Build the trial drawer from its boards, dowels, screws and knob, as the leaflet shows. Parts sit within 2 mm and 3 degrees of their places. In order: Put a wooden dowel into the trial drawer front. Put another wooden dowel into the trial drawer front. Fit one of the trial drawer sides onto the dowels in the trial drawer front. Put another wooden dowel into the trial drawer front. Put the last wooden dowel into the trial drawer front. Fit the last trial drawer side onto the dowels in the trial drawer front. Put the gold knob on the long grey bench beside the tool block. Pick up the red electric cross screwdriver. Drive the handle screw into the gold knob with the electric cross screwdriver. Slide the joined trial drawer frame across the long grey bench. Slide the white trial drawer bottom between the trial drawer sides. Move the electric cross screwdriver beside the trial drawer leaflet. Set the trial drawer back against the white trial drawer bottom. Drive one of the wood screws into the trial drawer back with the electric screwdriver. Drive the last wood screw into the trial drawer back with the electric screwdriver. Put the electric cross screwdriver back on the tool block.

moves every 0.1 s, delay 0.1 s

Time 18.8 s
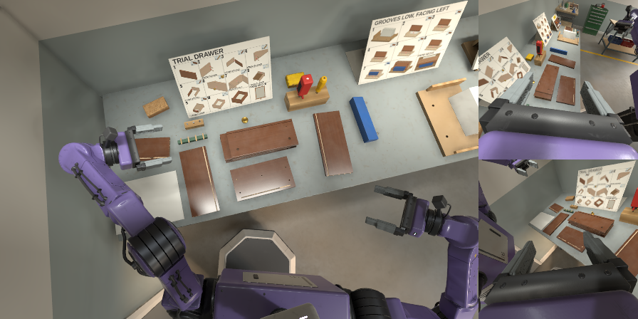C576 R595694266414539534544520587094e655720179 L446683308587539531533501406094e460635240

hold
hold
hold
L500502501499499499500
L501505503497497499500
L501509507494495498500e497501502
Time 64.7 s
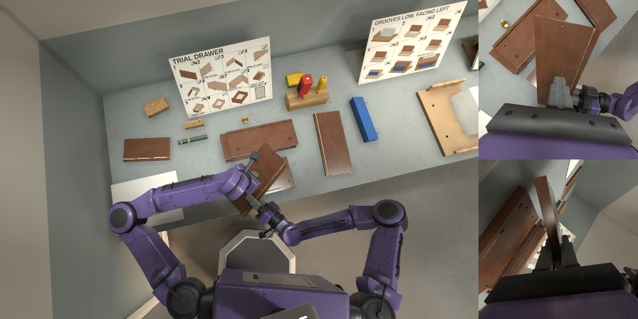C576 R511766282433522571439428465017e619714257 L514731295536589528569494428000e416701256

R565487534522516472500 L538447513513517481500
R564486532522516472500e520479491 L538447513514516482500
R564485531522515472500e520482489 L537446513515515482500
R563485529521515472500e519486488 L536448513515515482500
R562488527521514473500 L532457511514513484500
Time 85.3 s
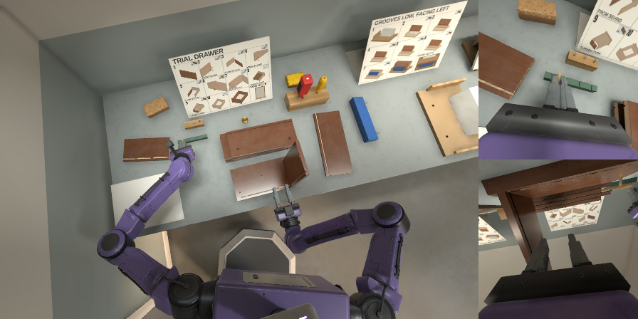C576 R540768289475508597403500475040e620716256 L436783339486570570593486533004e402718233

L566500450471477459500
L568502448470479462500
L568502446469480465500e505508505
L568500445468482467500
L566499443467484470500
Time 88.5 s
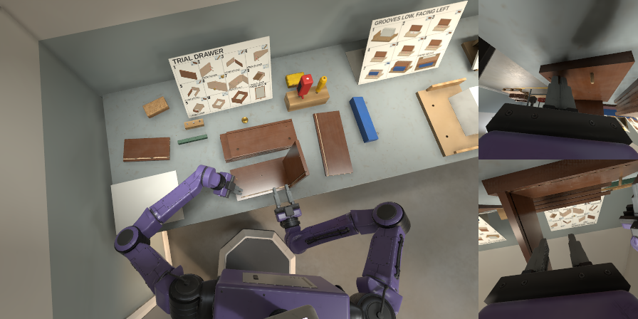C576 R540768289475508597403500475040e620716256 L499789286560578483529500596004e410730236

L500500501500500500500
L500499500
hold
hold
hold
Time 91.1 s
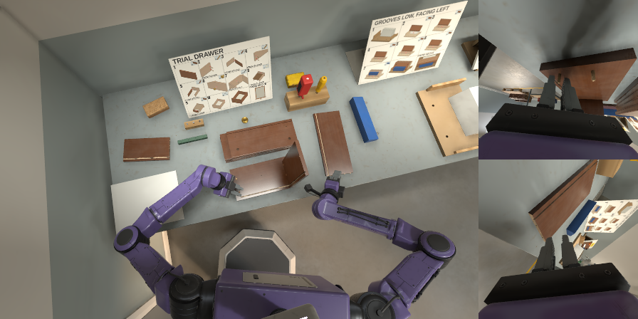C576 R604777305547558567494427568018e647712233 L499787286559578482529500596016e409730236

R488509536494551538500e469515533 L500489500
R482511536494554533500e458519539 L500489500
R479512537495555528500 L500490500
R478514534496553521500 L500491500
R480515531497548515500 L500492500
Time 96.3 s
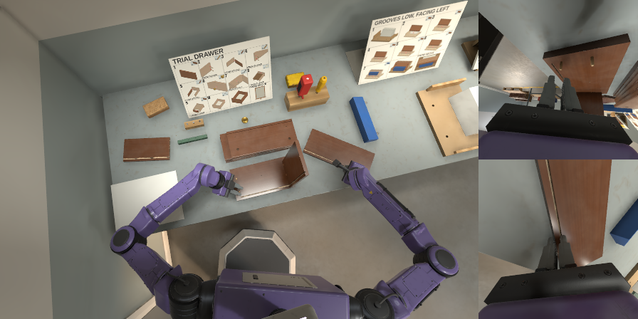C576 R621794313514592537534460585011e651718223 L499780286560578482529500596016e408727236

R512503488499476499500
R511504487499476500500
R511504487499476500500
R511504487500477500500
R510506487499476499500
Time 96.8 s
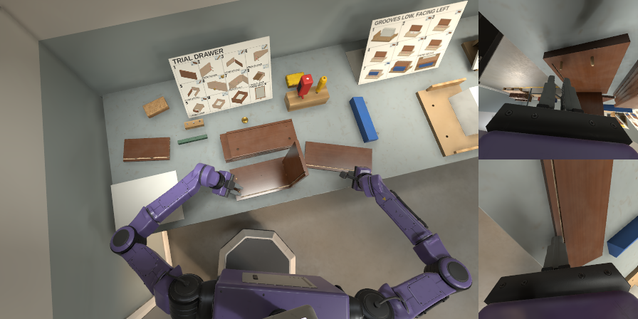C576 R625794308502592540505460591000e655713215 L499780286560578483529500596016e408727236

R509504489499481499500
hold
R503504495498494500500
R502504498
hold
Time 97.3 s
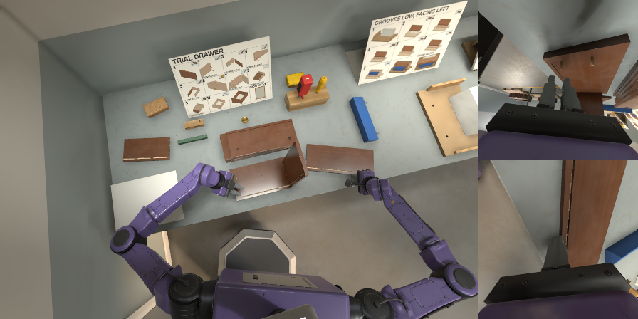C576 R627794305495591540486460590000e657711211 L499780286560578482529500596016e408727236

R501504499499500500500
hold
hold
hold
R501501500500500500500
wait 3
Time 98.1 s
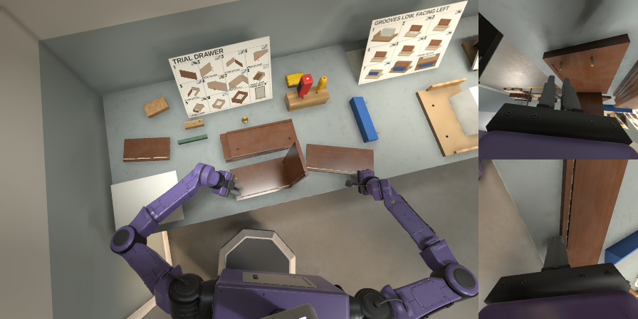C576 R627794305495591540486459590000e657711211 L499780286560578482529500596016e408727236

hold
R501492500499500500517
R500484500
R500478501500500500500
R499478501
R500485500
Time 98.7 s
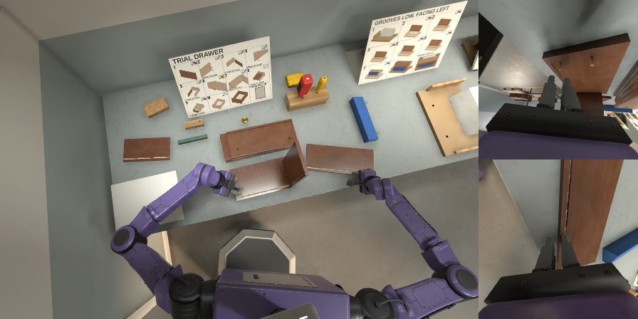C576 R627790305495592540486460590017e657709210 L499780286559578482529500596016e408727236

hold
R500497500
hold
hold
hold
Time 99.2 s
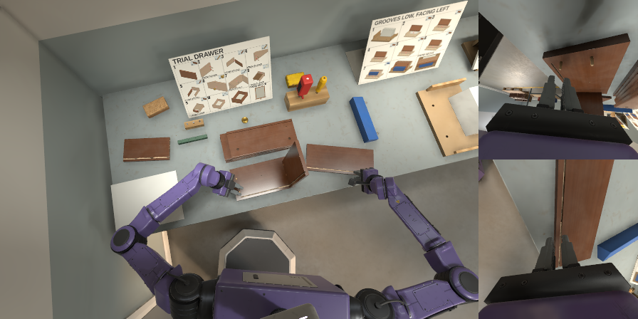C576 R627786305495592540486460590017e658708209 L499780286559578482529500596016e408727236

R484498503500504500500
R468496507499508500500
R447494511499512501500
R436493514499515501500e485519537
R432493515499516500500
R435497514500515500500
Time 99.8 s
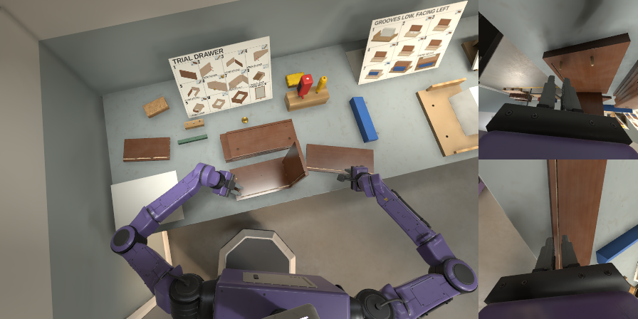C576 R615785308498592539495461592017e655711216 L499780286559578482529500596016e408727236

R453507510500511500500
R473517505
R489518502
hold
hold
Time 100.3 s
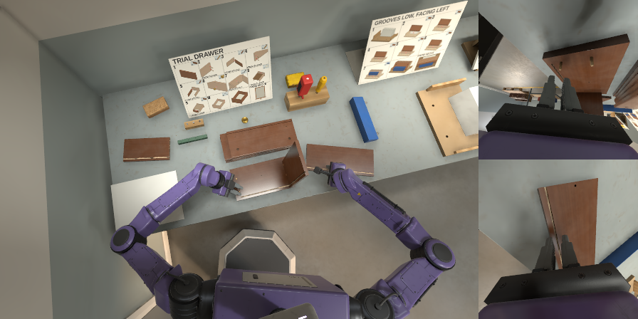C576 R597788311504592539509461592017e648717228 L499780286560578482529500596016e408727236

hold
hold
R500507499
R501513499
R501516498
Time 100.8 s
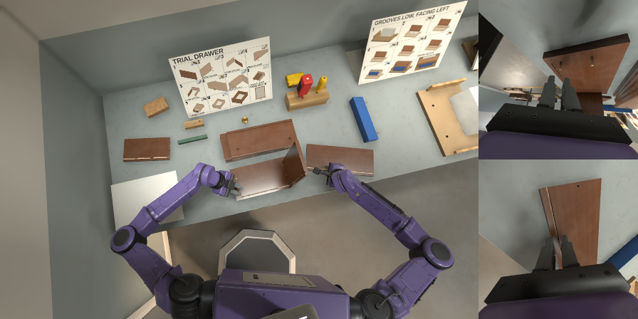C576 R597789311503592539508461592017e648718228 L499780286560578482529500596016e408727236

R501514499500499500500
hold
hold
hold
hold
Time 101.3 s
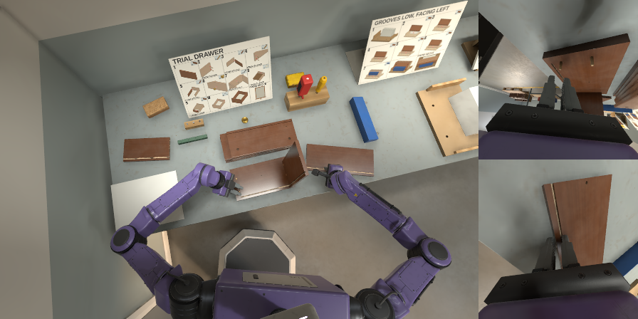C576 R597794311503592539508461592017e648720228 L499780286559578482529500596016e408727236

R500501500500500500483
hold
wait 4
R500502499
R501503497500501500500
R503503487500505500500
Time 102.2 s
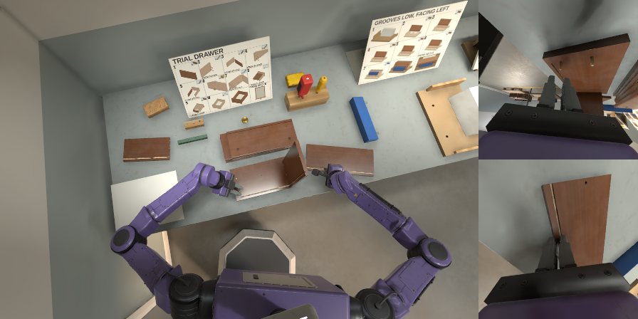C576 R597794311503592539508461592011e648720228 L499780286560578482529500596016e408727236

R506503475500510500500
R510503463500515500500e511498479
R511503457499517500500e512497476
R512503457499517500500
R511503461498516500500
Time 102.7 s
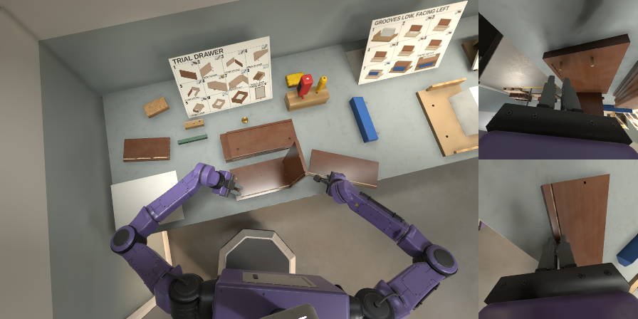C576 R600794301509591540521459589005e651719223 L499780286560578482529500596016e408727236

R508505473
R504501486499507500500
R501500494
hold
hold
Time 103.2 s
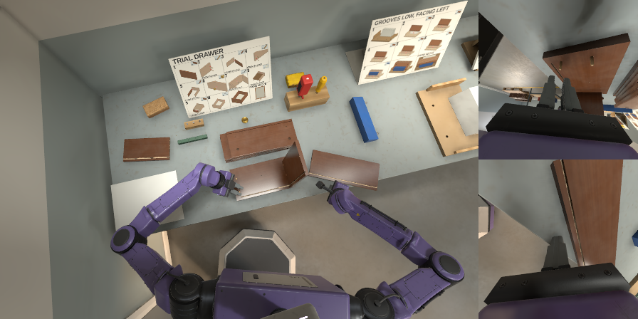C576 R603795292514592537532461586000e653717218 L499780286560578482529500596016e408727236

R500492500500500500517
R500484500
R500478500
R500478500
R499485500
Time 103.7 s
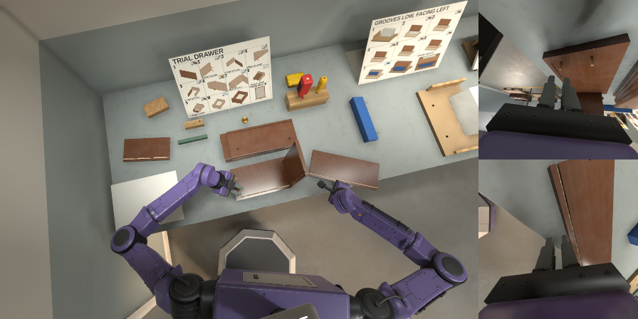C576 R603790292514592537532461586017e654716217 L499780286559578482529500596016e408727236

hold
R500497500
hold
hold
hold
R505493510501509504540
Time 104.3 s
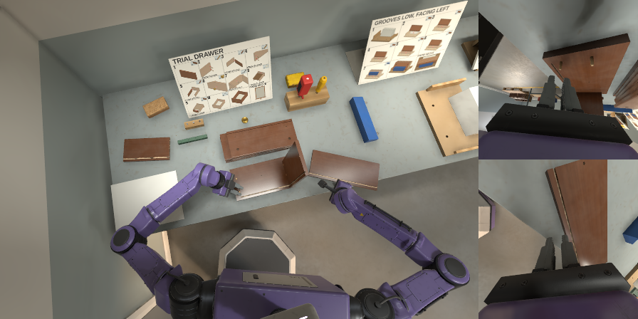C576 R603787292514592537532461586017e654714217 L499780286559578482529500596016e408727236

R511485521502519508540
R519478536503533514528
R525476546504543519500
R530480554504550522500e492507517
R532486557505554523500e488512521
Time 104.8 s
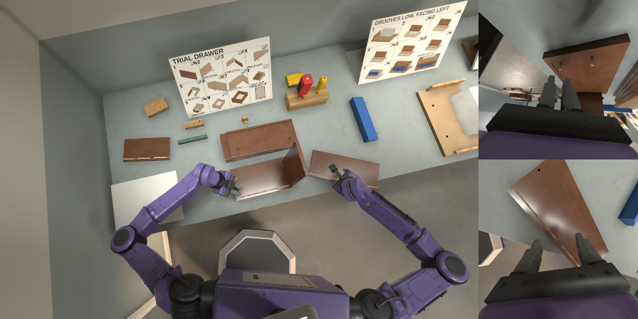C576 R608781303512593535565466568066e654713219 L499780286559578482529500596016e408727236

R533495558504555523500
R532503558504555522500
R530511554503552520500
R526517547503546517500
R519522535502534512500
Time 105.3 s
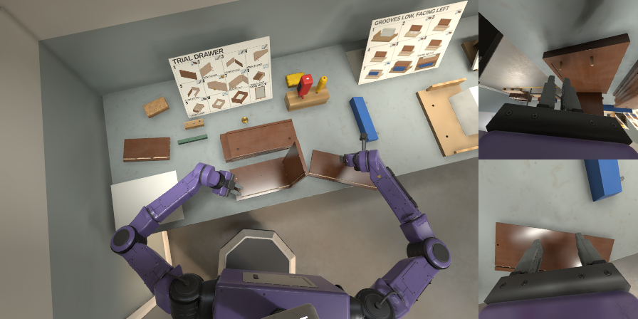C576 R620781325508595531599491504066e647719229 L499780286559578483529500596016e408727236

R512523522502522508500
R507518511
R503510504501505501500
hold
R500501500
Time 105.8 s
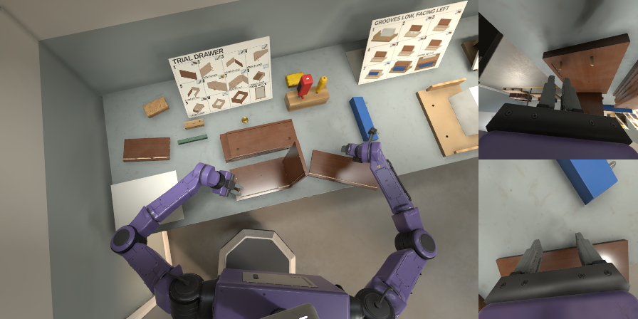C576 R624787333506595530598500478066e641723236 L499780286559578482529500596016e408727236

hold
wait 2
R500509501
R500517501e495509499
R500521500e494512500
R499519499
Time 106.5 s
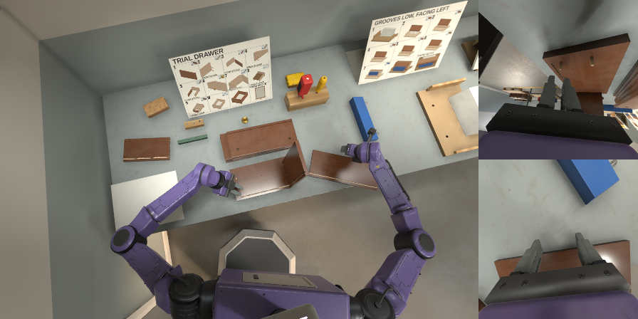C576 R624790333507595530598500478066e640724236 L499780286559578482529500596016e408727236

R499512496
R499507492
R500502488501501500500
R501501484500503500500
R502500482500505500500
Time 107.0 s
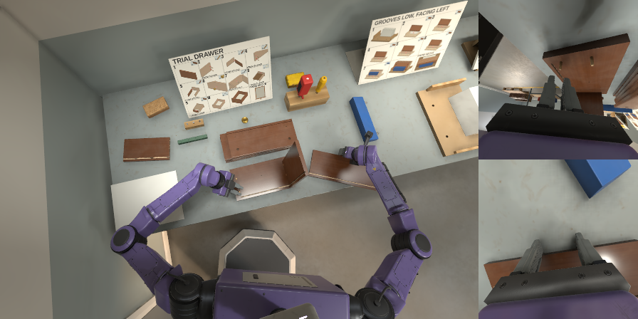C576 R624795331507595530598500478066e640727235 L499780286560578482529500596016e408727236

R503501480500506500500
R503501479500506500500
R504501478500506500500
R504501478499507500500
R504501478499507501500
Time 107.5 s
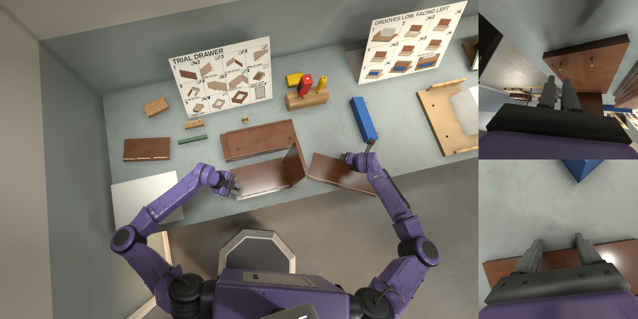C576 R625795324509595530596500471066e644726229 L499780286560578482529500596016e408727236

R504500481499506501500
R504498486499505501500
R504491493
R503482499500502500500
R502474502
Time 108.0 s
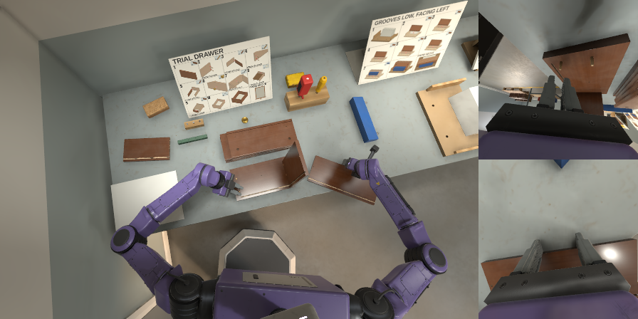C576 R627794318511595529593500464066e648724224 L499780286560578482529500596016e408727236

R501471503
R500477502
hold
hold
hold
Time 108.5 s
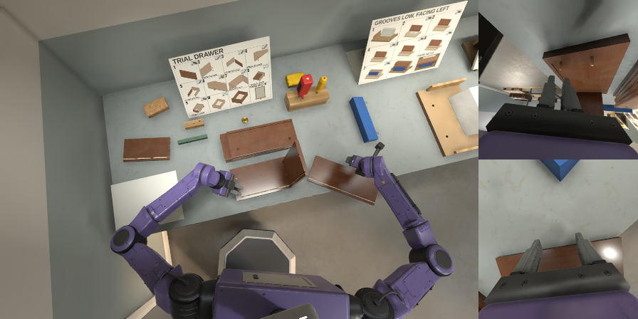C576 R627785318511595529593500463066e649720224 L499780286560578482529500596016e408727236

hold
R496498485502494499475
R490495469505487497500
R486491451511477491500
R482487440515470485500
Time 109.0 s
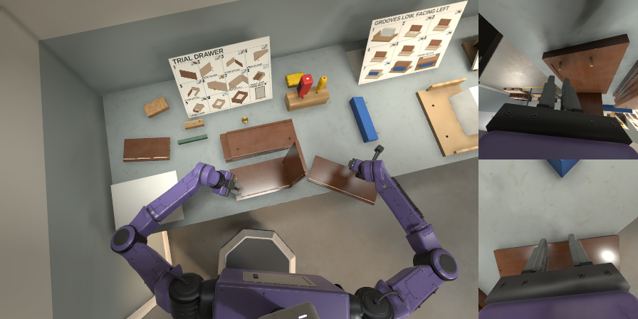C576 R626784314511594533595499470041e651719221 L499780286560578482529500596016e408727236

R482486436519463476500
R481488438520459468500
R483497444518459458500
R484506451516463451500
R487516459514472446500e496525496
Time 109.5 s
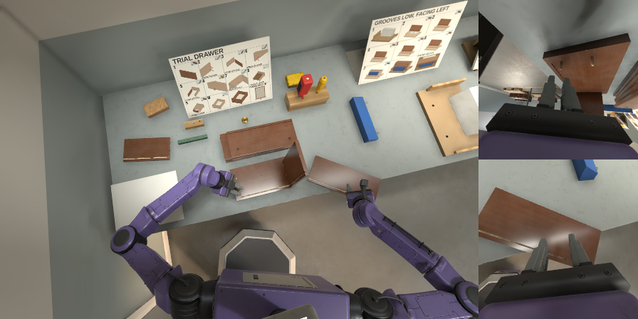C576 R621780290521576562592463514041e660705199 L499780286560578482529500596016e408727236

R489520465514481443500
R492521470515492441500
R495519474516501440500
R497517479517508445500e462583515
R499515485516512452500e459575510
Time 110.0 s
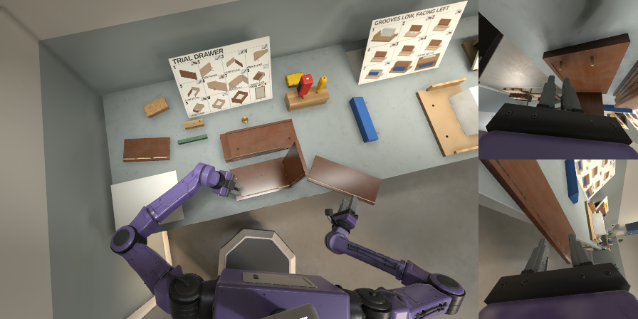C576 R618788278551533580535408516041e655722201 L499780286559578482529500596016e408727236

R504517494512511467500
R509520504507508481500
R510517508
hold
hold
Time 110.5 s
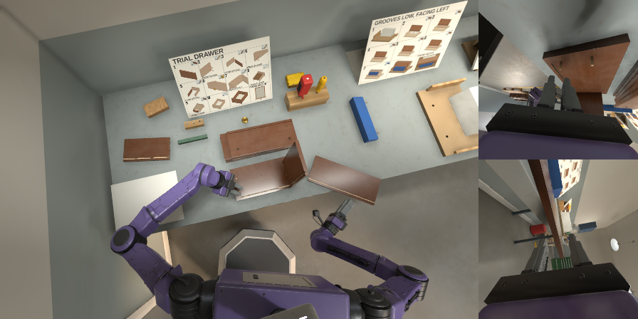C576 R621794277566501575500400500041e644742204 L499780286559578482529500596016e408727236

R501501501500500500500
hold
hold
R506501506
R512501512
R517501517
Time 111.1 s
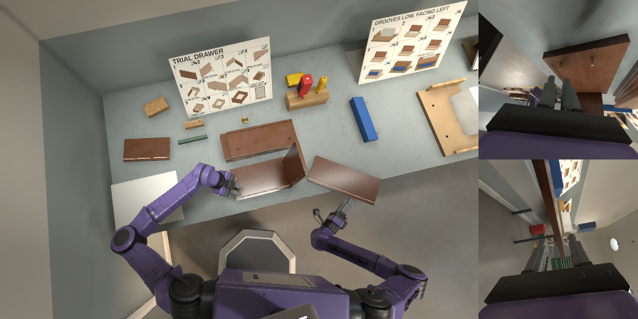C576 R622795278566500575500400500041e643743205 L499780286559578482529500596016e408727236

R519500520
R519500521500499500500
R519499522
R518500520
R517500518500500500500
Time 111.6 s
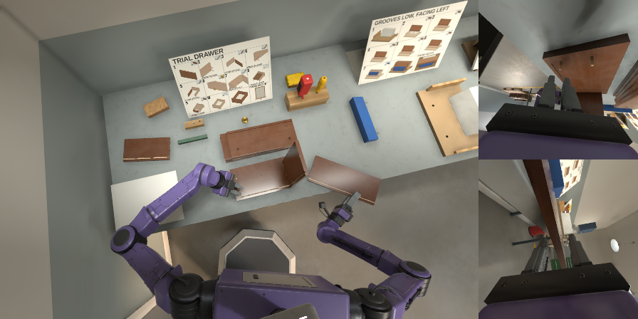C576 R629795286565500576500400500041e645740208 L499780286559578482529500596016e408727236

R512500513
hold
hold
hold
hold
R500500500500500500460
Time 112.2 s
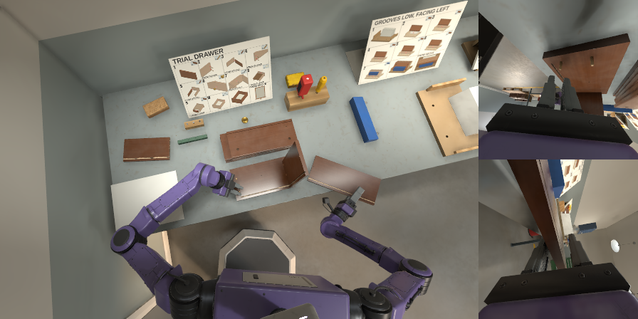C576 R632795291565500576500400500041e645739210 L499780286559578482529500596016e408727236

hold
hold
hold
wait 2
R500488495501500500500 L500494502503505499484
R498478490503500502500e509490490 L500487504508511498500
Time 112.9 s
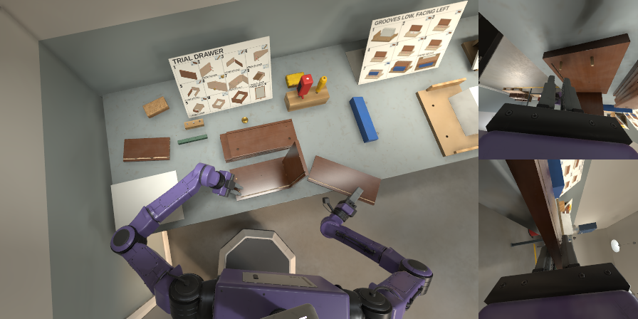C576 R632795291565500576500400500017e645739210 L499780286560578482529500596016e408727236

R490474480510501507500 L500478506513520496500
R479479472518501513500 L499471507518526495500
R468487464524501518500 L498465507521532494500
R459492460527499521500 L497461509523535493500
R451494459527496524500 L496459509524537493500
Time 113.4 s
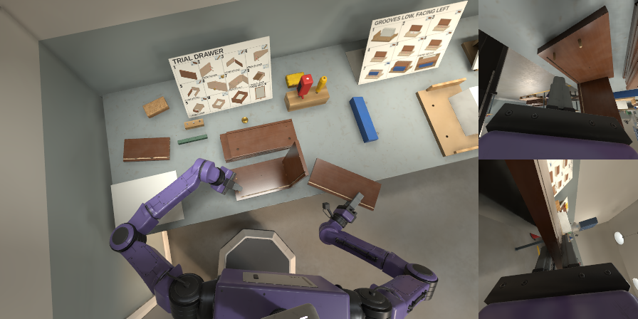C576 R628788283566497575511401487017e647737206 L499772288558579481551482584000e408724239

R444494459526493525500 L496458508524538493500
R437491461523490526500e484522482 L495458507525538493500
R432489465520487526500e483522483 L493457506525539493500
R428487471516485525500 L492457505525539492500
R426486477514483525500 L491457504524538492500
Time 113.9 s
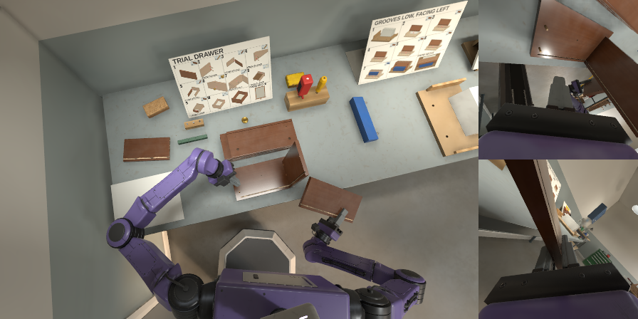C576 R607785267560494580545420461017e642745200 L497756291555581479581455539000e408717243

R423485484512481524500 L491457504524538492500
R422484491511481524500 L490456503524538491500
R420483498509480522500 L489456502525538491500e498485502
R420482504508481522500 L489456501525538490500
R420482510506481520500 L488456500525538490500
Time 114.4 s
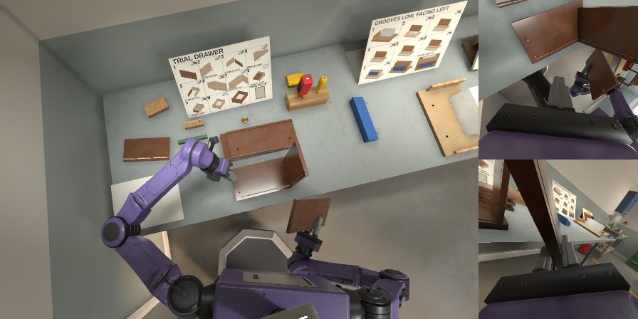C576 R578780260541498591576446465017e634753201 L494739293552583478580444478000e408710245

R421482515505482519500 L488456499525537489500
R422482520504482518500e463513538 L488456498525537489500
R423481524502482517500e462509541 L489457497525537488500
R424481527500482516500 L489458496525537488500
R426481530497483515500 L489459495526537488500
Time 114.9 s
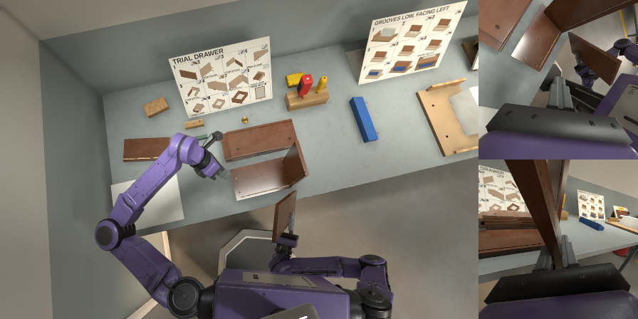C576 R547773265519500598593469482017e620759213 L489722292553583481547452426000e406704244

R427481533494483513500 L490460494526537488500
R429481535491483513500 L490462493526536488500
R430481536487483512500e465483548 L491465493524535488500
R432481537484483511500e467481543 L492469493523532489500e495487494
R436483535480484510500e470481536 L494480494518526491500
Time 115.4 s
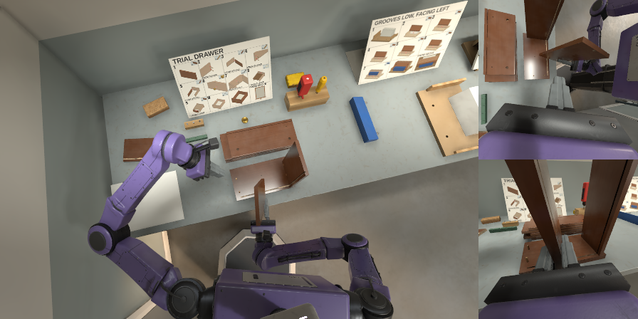C576 R520767277497511599599486505017e605757232 L485706290557581483498480402000e404699243

R443487532479485508500e475482529 L495492495514519493500
R459499522484488506500 L497506497508512496500
R475511513490492504500 L499513498
R489514505 L500513499
L501508499
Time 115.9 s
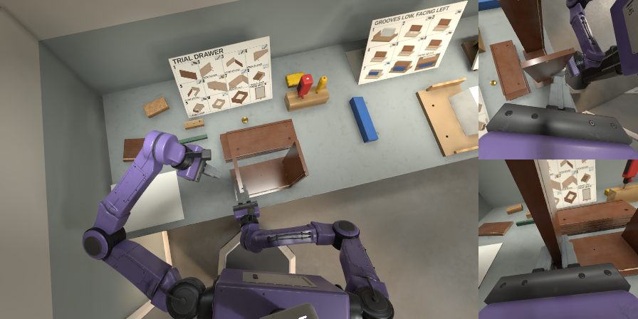C576 R499764288478533592597498524017e595751242 L483703288559579482472500404000e403697240

hold
hold
hold
hold
hold
R499499500501501501500 L513499502
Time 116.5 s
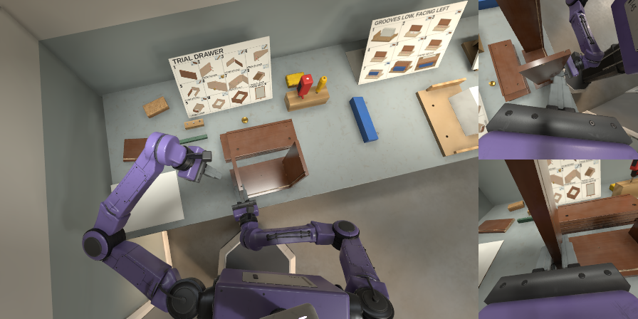C576 R498767289477535591597499525017e595751242 L483705288559579482471500404000e402697239

R498499500 L526498505
R498499501 L539498509
R498499501501501501500 L545499511
R499500501 L539503509
L528507506
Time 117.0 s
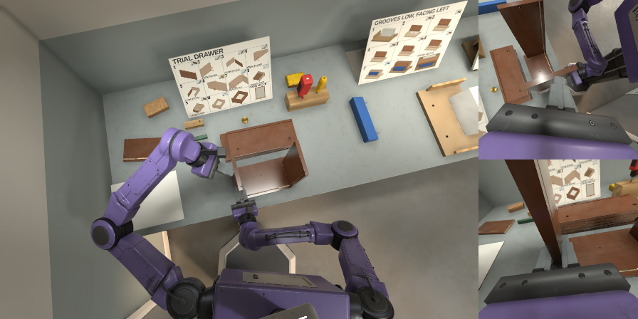C576 R498767289477534591597500524017e594751242 L494705291559579482471499404000e407698246

L515508503
R499500499 L506505501501499499500
L502502500
hold
hold
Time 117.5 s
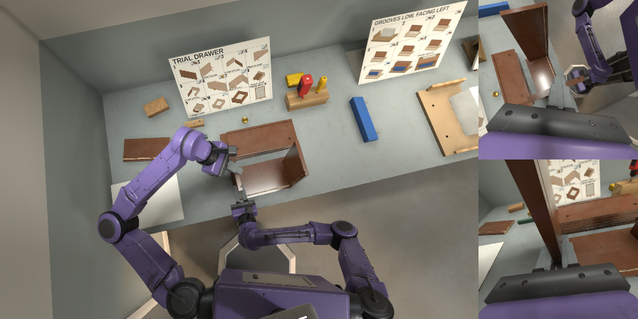C576 R497767289478534592597501524017e594752241 L499707293559579483472500404000e411698251

hold
R501500500 L500501499
R500502500 L500503499
R501504500 L500505499
R500505499 L500507500
R501505499 L500507500
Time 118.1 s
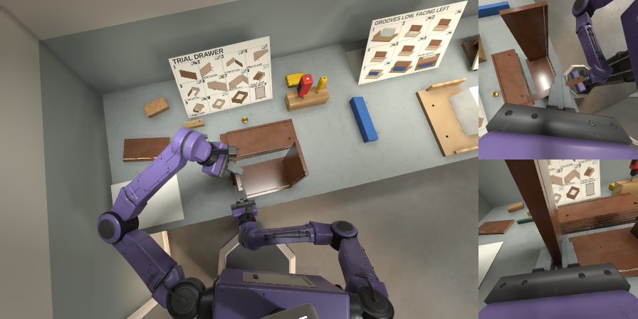C576 R497768289478534591597501524017e594752241 L499708292559579483472500404000e410699250

R501506499 L500507500
R500506500 L500507500499500500500e500505500
R500508500 L500508500e500506500
R500508501 L500507500
R500506501500500500500
